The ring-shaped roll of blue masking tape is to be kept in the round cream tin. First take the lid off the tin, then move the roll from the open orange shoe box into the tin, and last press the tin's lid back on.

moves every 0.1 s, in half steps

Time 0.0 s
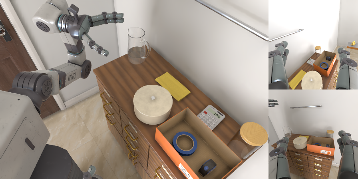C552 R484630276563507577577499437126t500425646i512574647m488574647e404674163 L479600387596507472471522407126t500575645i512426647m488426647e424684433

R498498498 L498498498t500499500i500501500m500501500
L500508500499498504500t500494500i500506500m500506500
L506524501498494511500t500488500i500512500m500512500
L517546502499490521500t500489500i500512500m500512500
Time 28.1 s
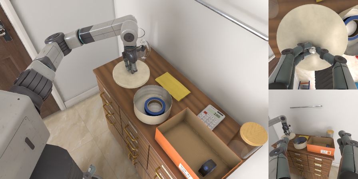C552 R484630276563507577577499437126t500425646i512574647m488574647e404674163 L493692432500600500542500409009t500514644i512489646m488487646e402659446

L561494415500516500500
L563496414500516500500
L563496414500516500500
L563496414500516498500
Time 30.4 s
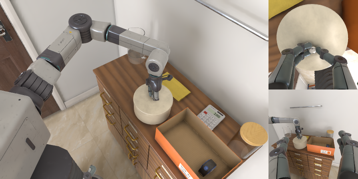C552 R484630276563507577577499437126t500425646i512574647m488574647e404675163 L519701398500600500520500402009t500514644i512489646m488487646e437633442

L498508498
L498508498
L498508498
L498506498m500522489
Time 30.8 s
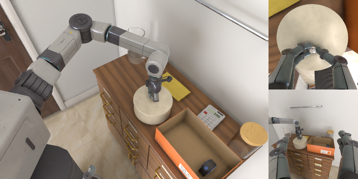C552 R484630276563507577577499437126t500425646i512574647m488574647e404675163 L519704398500600500520500402009t500514644i512489646m488487646e437633442

L498504498
L498504498
L498506498
L498508498
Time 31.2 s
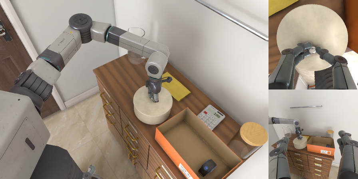C552 R484630276563507577577499437126t500425646i512574647m488574647e404675163 L519705398500600500520500402009t500514644i512489646m488487646e437633442

hold
L498508498
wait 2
L498502500t500487495i500511496m500512496
L498498500t500501500i500501500m500501500
L498496498i500499500m500499500
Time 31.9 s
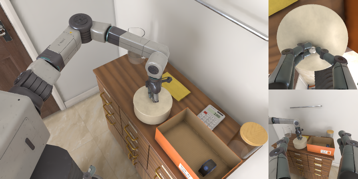C552 R484630276563507577577499437126t500425646i512574647m488574647e404675163 L519705398500600500520500402010t500515644i512488646m488487646e437633442

hold
L498496498
L498490498t500501500i500499500m500499500
L498474498t500508500i500491500m500493500
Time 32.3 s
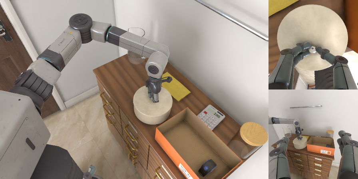C552 R484630276563507577577499437126t500425646i512574647m488574647e404675163 L519704398500600500520500402015t500517645i512485646m488484646e437633442

L495456497500500498500t500516500i500483500m500485500
L483444496502500489500t500518500i500480500m500481500
L470442494505500478500t500511500i500487500m500488500
L453440490509500465500i500495500m500495500
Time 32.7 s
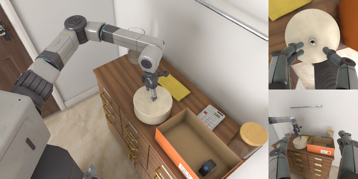C552 R484630276563507577577499437126t500425646i512574647m488574647e404675163 L516693397511599502520500402050t500534645i512467646m488467646e431636445

L442442486511500457500
L435442486509500451500
L440446487510500453500
L448454487509498459500
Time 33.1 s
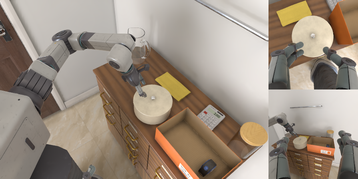C552 R484630276563507577577499437126t500425646i512574647m488574647e404675163 L504682395543590508520500402050t500534645i512467646m488467646e411656447

L459464489508498470500
L470474492505500478500
L481482496505500485500
L489490498
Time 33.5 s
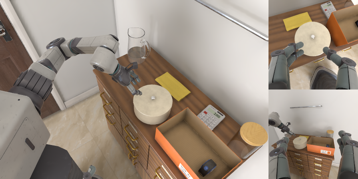C552 R484630276563507577577499437126t500425646i512574647m488574647e404675163 L499677394556582512521500402050t500534645i512467646m488467646e402665444

hold
hold
L498498498
hold
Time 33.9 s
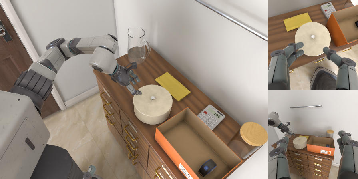C552 R484630276563507577577499437126t500425646i512574647m488574647e404675163 L499677394556582512521500402050t500534645i512467646m488467646e401665444

hold
hold
hold
hold
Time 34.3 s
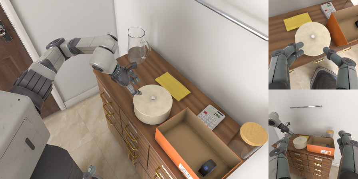C552 R484630276563507577577499437126t500425646i512574647m488574647e404675163 L499677394556582512521500402050t500534645i512467646m488467646e401665444

done
